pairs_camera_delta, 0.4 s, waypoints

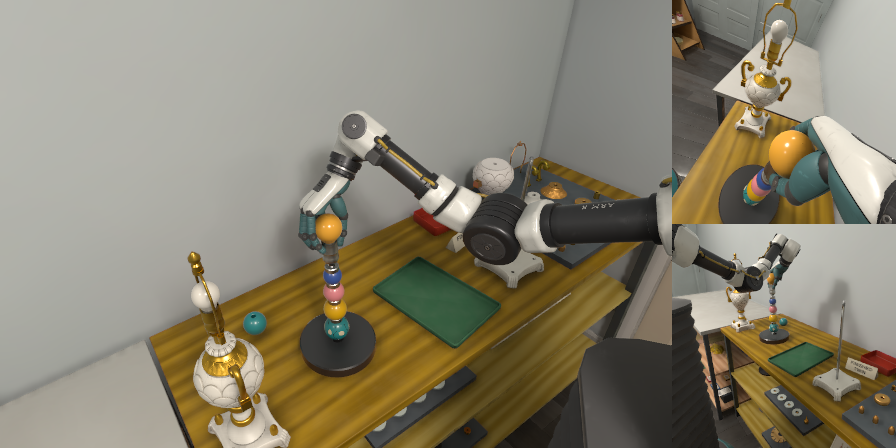R -14 39 893, 17 92 36, -90 29 -31, 24, tips 16 27 124, 23 66 125, 6 66 124, -10 42 56, -22 42 51. Base. Camera 855, -6 -81 -58

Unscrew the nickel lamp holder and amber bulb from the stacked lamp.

position x=-1 y=-3 z=-3 rotation rx=-1.0 ry=-12.4 rz=-8.4 grip=-15 thumb thumb_x=+1 thumb_y=+18 thumb_z=-5 index index_x=-1 index_y=-7 index_z=-2 middle middle_x=+0 middle_y=-6 middle_z=-3 ring ring_x=+0 ring_y=+0 ring_z=+0 little little_x=+1 little_y=+0 little_z=+0 | base forward=+0 left=+0 turn_left=+0.0
